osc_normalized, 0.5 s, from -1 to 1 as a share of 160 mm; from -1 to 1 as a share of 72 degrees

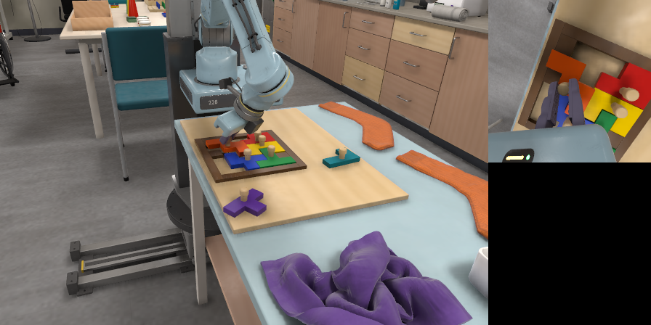R 571 -104 59, -44 -31 -84, -57 82 0, 15. Camera 1371 -343 437, -83 29 -47, 32 95 1

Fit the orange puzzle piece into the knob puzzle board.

[-0.001, -0.001, -0.080, 0.000, 0.000, 0.000, 1.00]
